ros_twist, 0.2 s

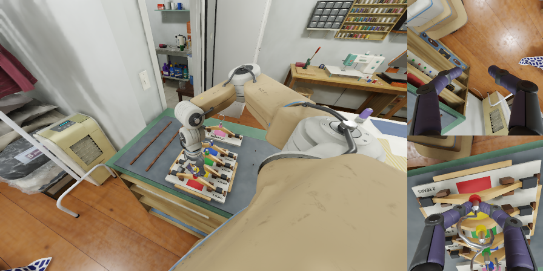R 317 -282 116, 0 0 -100, 99 10 0, 6, tips 0 -11 145, 0 12 146. L 375 249 228, -1 0 -100, 39 92 0, 41, tips 0 29 146, 0 -29 146. Base. Head -48 43. Camera 72 -62 652, 49 -55 -68, -75 -67 0

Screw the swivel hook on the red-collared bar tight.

right_twist: {linear: {x: -0.001, y: -0.002, z: 0.003}, angular: {x: 0.00, y: 0.00, z: 0.00}}
right_gripper: {position: 0.000}
right_thumb: {thumb_x: 0.000, thumb_y: -0.121, thumb_z: 0.060}
right_index: {index_x: 0.000, index_y: 0.180, index_z: 0.110}
left_twist: {linear: {x: 0.000, y: 0.000, z: 0.000}, angular: {x: 0.00, y: 0.00, z: 0.00}}
left_gripper: {position: 0.041}
left_thumb: {thumb_x: 0.000, thumb_y: 0.000, thumb_z: 0.000}
left_index: {index_x: 0.000, index_y: 0.000, index_z: 0.000}
cmd_vel: {linear: {x: 0.000, y: 0.000}, angular: {z: 0.00}}
head: {pan: 0.00, tilt: 0.00}
